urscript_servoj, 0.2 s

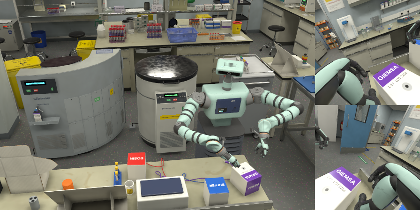R joints 66 49 -44 79 110 -66 31, 599 -122 206, -16 44 -88, 88 47 8, 19, tips 14 17 90, 14 62 92, 5 36 62. L joints 88 56 -80 113 63 -69 131, 538 55 205, 16 -44 -88, -98 -18 -8, 19, tips 14 -17 90, 14 -62 92, 5 -37 62. Torso joints 286. Base. Camera 1903 -751 1427, -86 11 -50, 13 99 -1
servoj([1.1547, 0.8628, -0.7746, 1.3794, 1.9211, -1.1531, 0.5468]) # right
rq_move(195) # right
set_thumb([0.014, 0.017, 0.090]) # right
set_index([0.014, 0.062, 0.092]) # right
set_middle([0.005, 0.036, 0.062]) # right
servoj([1.5339, 0.9695, -1.3963, 1.9775, 1.1050, -1.2120, 2.2833]) # left
rq_move(194) # left
set_thumb([0.014, -0.017, 0.090]) # left
set_index([0.014, -0.062, 0.092]) # left
set_middle([0.005, -0.037, 0.062]) # left
set_torso([0.286])
set_base([0.000, 0.000, 0.0000])

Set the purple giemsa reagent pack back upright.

servoj([1.1179, 0.8410, -0.7796, 1.3744, 1.8858, -1.1160, 0.5195]) # right
servoj([1.5338, 0.9696, -1.3963, 1.9770, 1.1051, -1.2113, 2.2825]) # left
set_thumb([0.014, -0.018, 0.090]) # left
